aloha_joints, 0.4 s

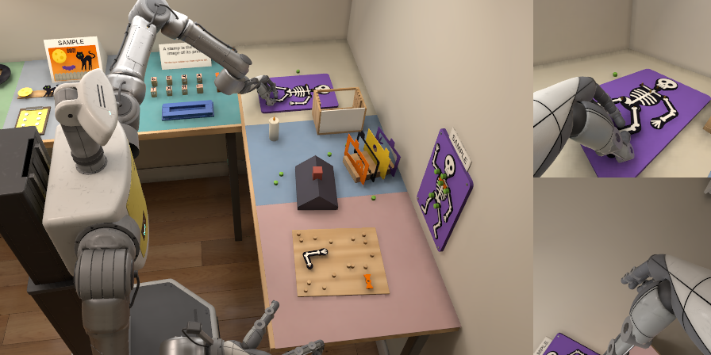R joints -9 26 54 144 -122 60 -93, 434 -403 295, 84 54 3, 54 -84 0, 104, tips 9 -10 133, 25 112 135, 7 113 135, -11 113 131. L joints 78 96 -112 101 -159 33 -26, 589 607 19, 57 -22 -80, -43 -90 -6, 0, tips 18 -40 123, 18 -65 125, 7 -48 73, -11 -45 64. Torso joints 634. Base. Camera 303 -826 1233, 12 65 -75, 98 -18 0
[1.368, 1.669, -1.953, 1.762, -2.776, 0.575, -0.451, 0.00, 0.018, -0.040, 0.123, 0.018, -0.065, 0.125, 0.007, -0.048, 0.073, -0.011, -0.045, 0.064, -0.155, 0.455, 0.941, 2.512, -2.123, 1.044, -1.619, 1.00, 0.009, -0.010, 0.133, 0.025, 0.112, 0.135, 0.007, 0.113, 0.135, -0.011, 0.113, 0.131, 0.634, 0.000, 0.000, 0.000]

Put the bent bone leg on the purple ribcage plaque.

[1.359, 1.663, -1.950, 1.760, -2.787, 0.577, -0.439, 0.00, 0.019, -0.044, 0.122, 0.019, -0.060, 0.123, 0.007, -0.048, 0.073, -0.011, -0.045, 0.065, -0.155, 0.455, 0.941, 2.512, -2.123, 1.044, -1.619, 1.00, 0.009, -0.010, 0.133, 0.025, 0.112, 0.135, 0.007, 0.113, 0.135, -0.011, 0.113, 0.131, 0.634, 0.000, 0.000, 0.000]
